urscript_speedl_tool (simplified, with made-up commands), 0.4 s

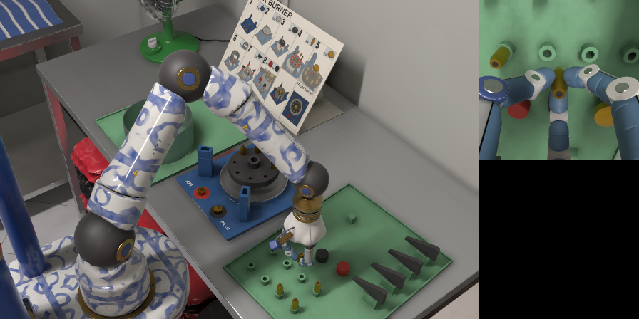R 144 1100 844, 0 100 0, -20 0 98, 9, tips 0 -13 146, 11 6 146, -11 6 147. Base. Camera 1175, 0 69 73, 100 0 0

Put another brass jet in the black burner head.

speedl(in_tool([0.012, 0.218, -0.052, 0.00, 0.00, -0.67]), a=5)
rq_move(255)
set_thumb([0.000, 0.000, 0.000])
set_index([0.000, 0.000, 0.000])
set_middle([0.000, 0.000, 0.000])
set_base([0.000, 0.000, 0.000])
